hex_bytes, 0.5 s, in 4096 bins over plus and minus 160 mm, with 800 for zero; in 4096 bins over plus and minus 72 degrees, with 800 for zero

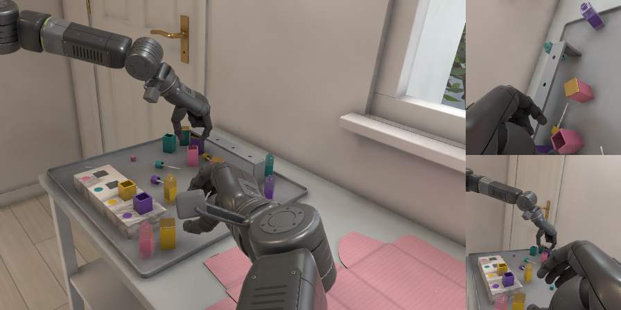R -40 314 460, -54 70 47, 10 -50 86, 36, tips 15 21 124, 21 72 125, 4 72 125, -12 73 122, -28 75 109. L -80 381 870, -4 97 25, -99 -1 -12, 22, tips 15 -21 124, 15 -73 125, 6 -44 74, -10 -40 66, -21 -39 60. Base. Camera 472, 2 44 90, 100 -5 0

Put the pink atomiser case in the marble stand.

8008008008008008009E58008008008008008008008008008008008008008008007FD7ED9DB7FE7F37F1C3F800800800800800800800800800800800800800800800800800800
